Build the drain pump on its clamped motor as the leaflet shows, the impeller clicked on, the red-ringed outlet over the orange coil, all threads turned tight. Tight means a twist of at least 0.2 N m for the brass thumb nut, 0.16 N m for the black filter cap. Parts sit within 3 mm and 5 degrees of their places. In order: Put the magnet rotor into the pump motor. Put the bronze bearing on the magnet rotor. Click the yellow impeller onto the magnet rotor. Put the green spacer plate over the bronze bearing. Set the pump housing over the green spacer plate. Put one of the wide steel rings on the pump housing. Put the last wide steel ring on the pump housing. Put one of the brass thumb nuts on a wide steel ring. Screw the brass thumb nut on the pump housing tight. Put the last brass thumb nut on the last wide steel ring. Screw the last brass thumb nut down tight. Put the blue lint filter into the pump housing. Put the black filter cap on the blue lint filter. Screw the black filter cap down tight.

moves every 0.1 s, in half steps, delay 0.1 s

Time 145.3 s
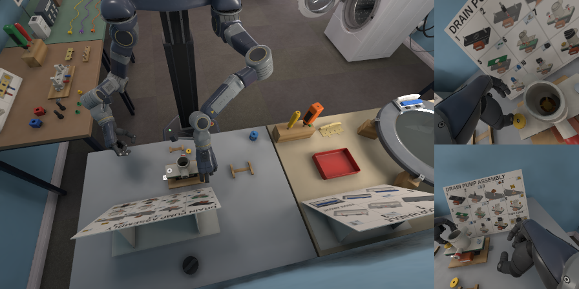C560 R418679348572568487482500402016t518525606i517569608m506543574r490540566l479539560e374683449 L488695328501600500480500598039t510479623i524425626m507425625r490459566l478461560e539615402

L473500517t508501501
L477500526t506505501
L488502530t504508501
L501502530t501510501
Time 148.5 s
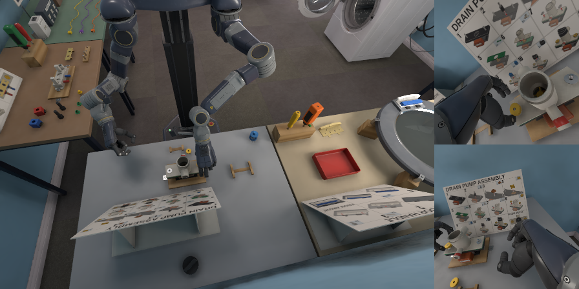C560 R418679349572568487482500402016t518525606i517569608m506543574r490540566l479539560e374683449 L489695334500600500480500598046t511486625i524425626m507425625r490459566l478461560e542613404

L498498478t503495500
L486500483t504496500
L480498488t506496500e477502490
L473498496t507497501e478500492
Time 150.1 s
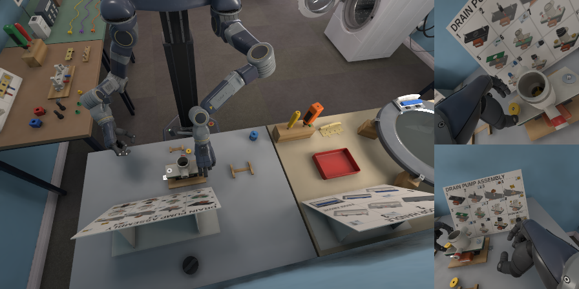C560 R417679349572568487482500402016t518525606i517569608m506543574r490540566l479539560e374683449 L489695333500600500480500598050t515489625i524425626m507425625r490459566l478461560e542614404

L498498476t500490499e484502493
L487498477t502490499e476504489
L477498485t505491499
L472500497t506494500
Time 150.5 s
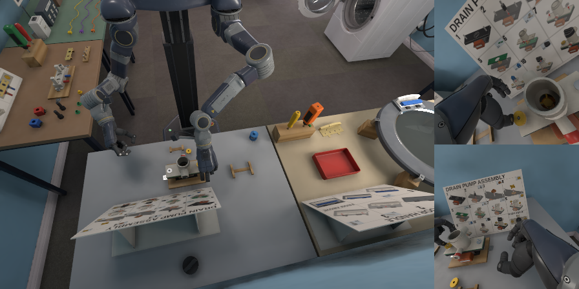C560 R418679349572568487482500402016t518525606i517569608m506543574r490540566l479539560e374683449 L490695329501600500480500598043t509482624i524425626m507425625r490459566l478461560e540614403

L472500507t507498500
L474500516t507502501
L479500525t506506501
L488500530t504509502
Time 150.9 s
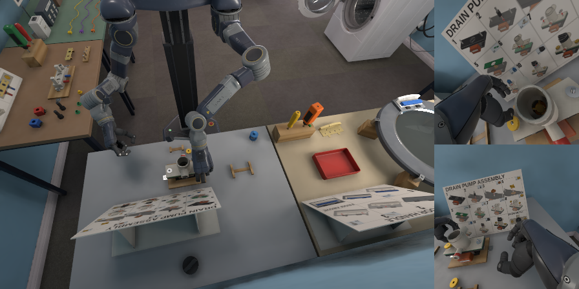C560 R417679348572568487482500402016t518525606i517569608m506543574r490540566l479539560e374683450 L485695328501600500480501598032t514472623i524425626m507425625r490459566l478461560e537614401

L499502531t501511502
L511502527t498513502
L519502521t496512501
L526502510t494508500e516492507
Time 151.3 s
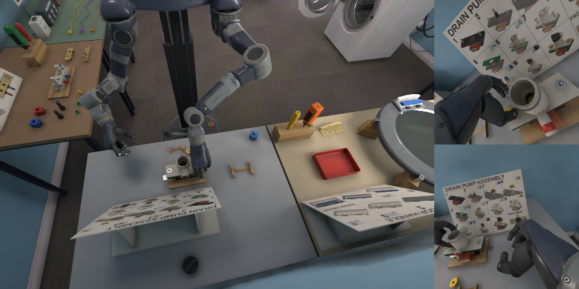C560 R417679349572568487482500402016t518525606i517569608m506543574r490540566l479539560e374683450 L484695334500600499480501598039t522479624i524425626m507425625r490459566l478461560e539614402

L527500499t494503500
L522498490t494499500
L516498482t496497500
L508500478t498494500
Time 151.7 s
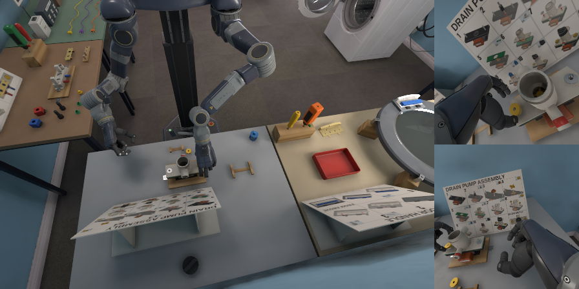C560 R417679349572568487482500402016t518525606i517569608m506543574r490540566l479539560e374683450 L489695334500600500480500598050t515490625i524425626m507425625r490459566l478461560e542613404

L498500476t501493499
L488498476t503492499
L478498476t505491499
L467498488t506494500
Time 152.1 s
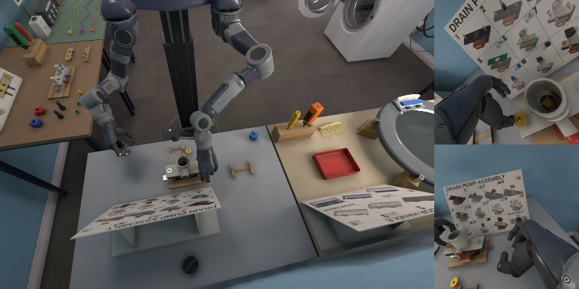C560 R418679349572568487482500402016t518525606i517569608m506543574r490540566l479539560e374683450 L490696328500600500480500598045t510485624i524425626m507425625r490459566l478461560e540615403

L463500502t505498500e468498489
L467498519t502501501e478494492
L475498533t500502501
L490498542
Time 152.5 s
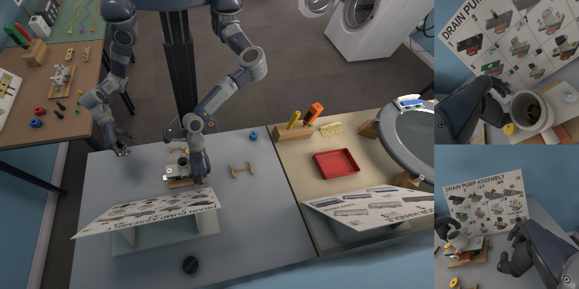C560 R417679348572568487482500402016t518525606i517569608m506543574r490540566l479539560e374683450 L482696327500600500480500598040t516479624i524425626m507425625r490459566l478461560e534615400

L507500543t499501500
L521498539
L526500533e527488512
L519500521
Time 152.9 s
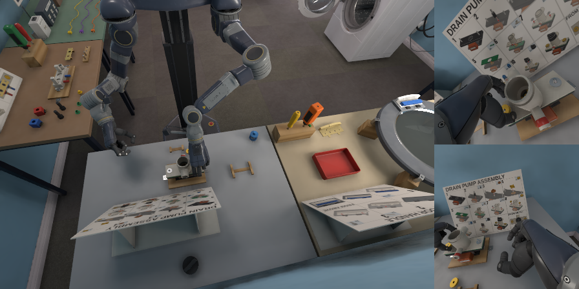C560 R417679349572568487482500402016t518525606i517569608m506543574r490540566l479539560e374683450 L483695336500600499480501598042t515481624i524425626m507425625r490459566l478461560e539613402

hold
hold
hold
hold
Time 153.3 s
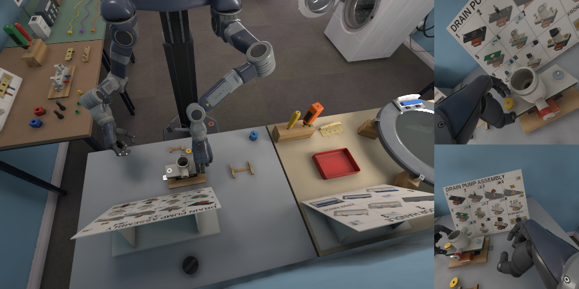C560 R417679349572568487482500402016t518525606i517569608m506543574r490540566l479539560e374683449 L485696338500600499480501598042t515481624i524425626m507425625r490459566l478461560e541612403

L503498503500486500500t500497500i500503500m500503500
L502498506500470500500t500491499i500505499m499504499r500500499l501500499
L499498506500464500500t500497500i500503500m500503500r500501500l501500500
L500498503500462500500t501490498i499505499m500505499r500500499l501500499e463504486
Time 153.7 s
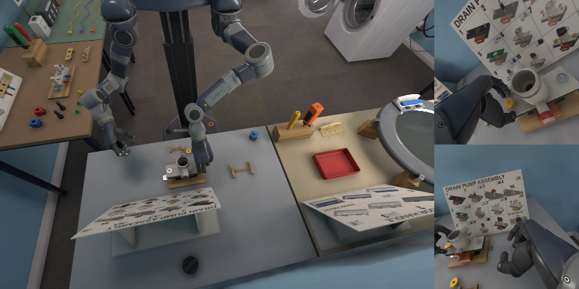C560 R417679349572568487482500402016t518525606i517569608m506543574r490540566l479539560e374683449 L485696339500600500466500594033t515477624i524428625m506428625r490459565l479461559e538613402

L501498502500448500500t500502500i500499500m500500501r500500501l500500501
L501498502499440498500i500499500m500499500
L500500503499460498500
L500500503500486500500
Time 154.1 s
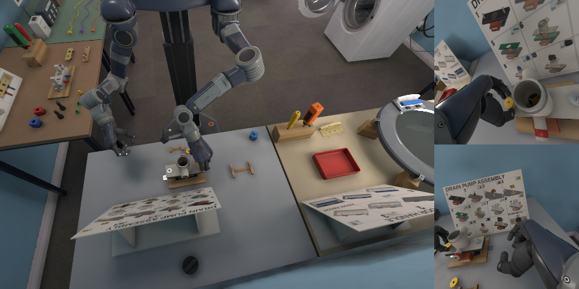C560 R417679349572568487482500402016t518525606i517569608m506543574r490540566l479539560e374683449 L485695339500600499436501577032t515476624i523429625m506429625r490460566l479461560e530615399

Ll500500499
Lt500497500i500503500m500504500
Lt500489500i500511500m500512500
Li500511500
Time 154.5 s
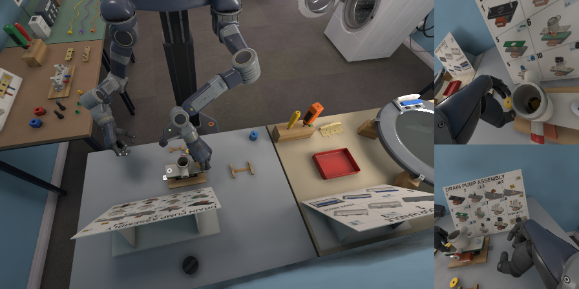C560 R417679349572568487482500402016t518525606i517569608m506543574r490540566l479539560e374683449 L485696339500600500432500573033t515477624i524429625m506429625r490460566l478461560e528616399

Lt500490500i500511500m500511500
Lt501497499i500502499m500502499
Lt502483494i498507497m499507496r500500497l501499498
Lt504471488i497513495m499513493
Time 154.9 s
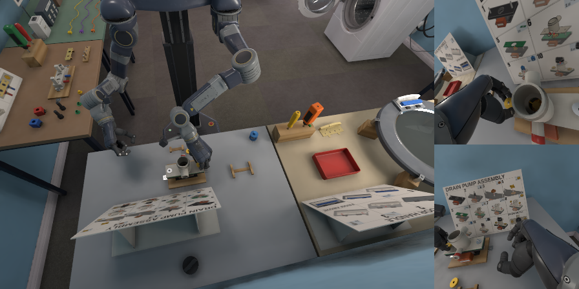C560 R417679349572568487482500402016t518525606i517569608m506543574r490540566l479539560e374683449 L485695339500600500432501573019t515471625i524437626m507437626r490460566l478461559e528616399

Lt504468486i497516494m499515492r500500497l501499497
L501498502500502500500i498518494m499516493r500500497
L501498502500518500500l500500498
L501498502500536500500r500500497l500500498e530484509
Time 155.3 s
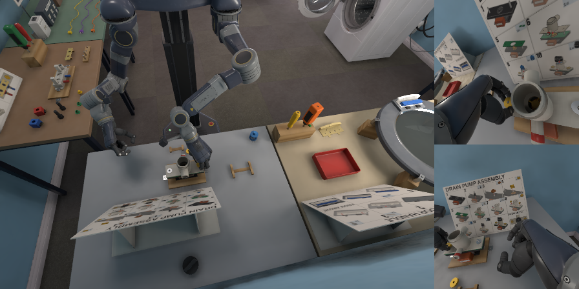C560 R417679349572568487482500402016t518525606i517569608m506543574r490540566l479539560e374683449 L485696339501600500433500575016t515468624i524437625m505438625r490460562l479460556e528616399

L501498502500552500500t504469487r500500497l500500498
L501498502500562500500
L501498502500568500500r500499497l500499498e556488522
L501498502500570500500
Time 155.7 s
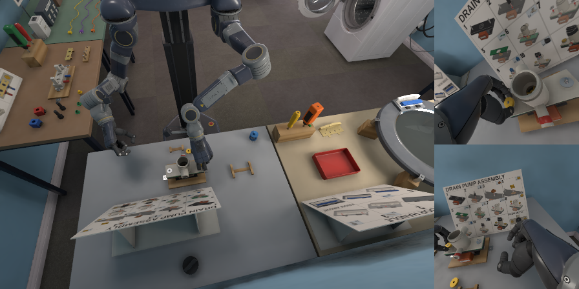C560 R417679349572568487482500402016t518525606i517569608m506543574r490540566l479539560e374683449 L485696339501600500469500595015t515469624i524437626m505439625r490460559l479460554e537613402

L501498502498568501500e546492522
L501498502500564503500t504469486r500499498l500499498
L501498502501556502500
L501498502500546500500e520496512
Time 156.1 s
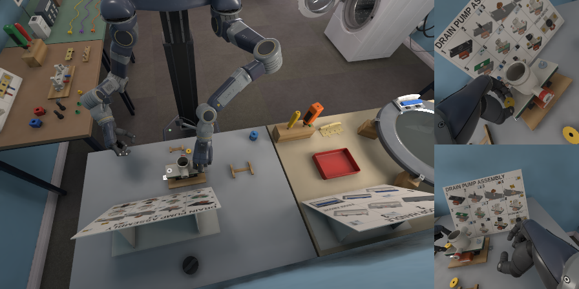C560 R417679349572568487482500402016t518525606i517569608m506543574r490540566l479539560e374683449 L485696339500600500518500598015t515469624i524437626m505440625r490458557l478458551e548611406

L500498503500526500500t503469486i497518493m501513493r500498499
L500498503500508500500
hold
hold
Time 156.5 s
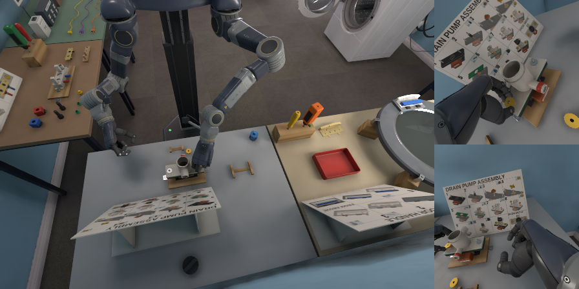C560 R417679348572568487482500402016t518525606i517569608m506543574r490540566l479539560e374683449 L486696338500600500534500594016t516469624i525437626m507439625r490457555l478458551e550610408

Lt501483495i497509497m499507497
Lt501500500i499500500m499500500
Lt500501500i500499500m500499500
Lt500502500i501498500m500498500
Lt500503500i501497500m500497500
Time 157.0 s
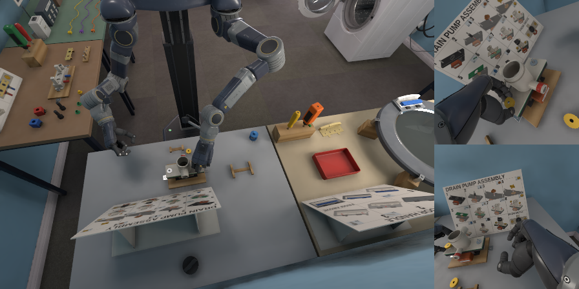C560 R417679349572568487482500402016t518525606i517569608m506543574r490540566l479539560e374683449 L485696338500600500534500594020t516471624i525435626m507437625r490457555l478458551e550610408

Lt500507500i500492500m500492500r500502502l500501501
Lt500507500i499493500m500490500r500501503l501503503
Lm500494500r500502507l500501504
Lt500502500i499499500r500501504l501501503
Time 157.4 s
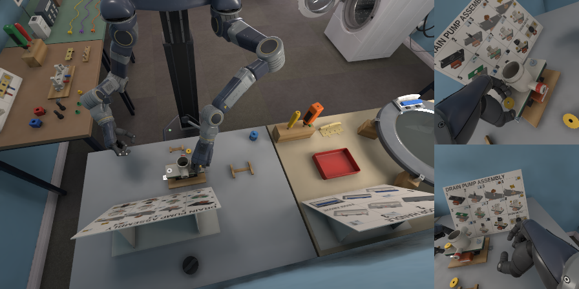C560 R417679349572568487482500402016t518525606i517569608m506543574r490540566l479539560e374683450 L485695339500600500534500594034t516478624i525428626m507428625r490458558l478460553e550610408

Lr500503504l501501506
L501500502500484500500r500502503e499516498
L500500503500450500500t500499500r500501503e495548494
L498498504500426500500
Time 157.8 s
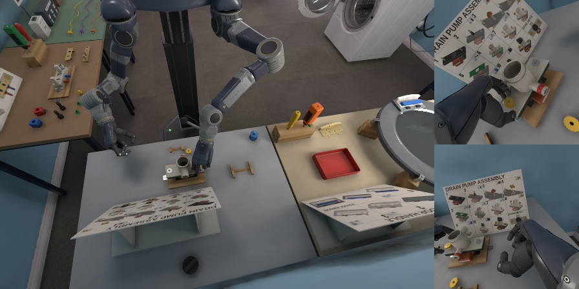C560 R417679349572568487482500402016t518525606i517569608m506543574r490540566l479539560e374683449 L485696339500600500524500597036t515479624i524428626m506428625r490461564l479461559e550612408

L500496503497412500500r500499501
L498498501499404498500r500499501
L498500501499402498500r500499501e417524467
L498498501499412498500
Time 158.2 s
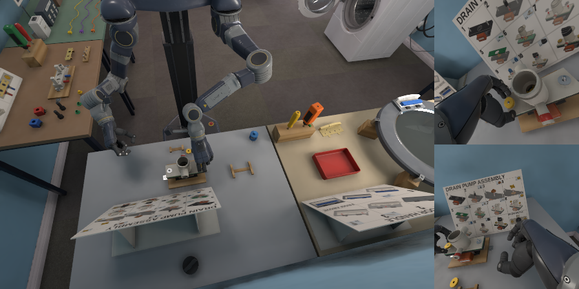C560 R417679349572568487482500402016t518525606i517569608m506543574r490540566l479539560e374684449 L485695339500600500459500591035t516478624i524428626m506428625r490460565l479461559e541620403

L500498503499448498500
L501500504502482499500
L503498503
Lt499495500i500507500m500505500
